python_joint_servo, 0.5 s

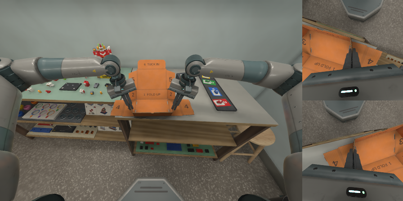R joints 93 41 -90 118 -85 82 -79, 525 -134 53, 0 16 -99, 40 90 14, 2. L joints 96 39 -94 118 -84 79 -79, 526 120 52, 0 -16 -99, -39 91 -15, 2. Torso joints 551. Base. Head 0 45. Camera 137 0 498, 70 0 -71, 0 -100 0
right.servo_j([1.629, 0.715, -1.575, 2.064, -1.485, 1.425, -1.383])
right.gripper.move(0.002)
left.servo_j([1.675, 0.683, -1.635, 2.056, -1.471, 1.376, -1.372])
left.gripper.move(0.002)
torso.move(0.551)
base.move(0.000, 0.000, 0.000)
head.move(0.001, 0.784)

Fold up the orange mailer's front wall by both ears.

right.servo_j([1.622, 0.773, -1.568, 2.137, -1.540, 1.368, -1.199])
right.gripper.move(0.000)
left.servo_j([1.668, 0.741, -1.631, 2.133, -1.534, 1.319, -1.180])
left.gripper.move(0.000)
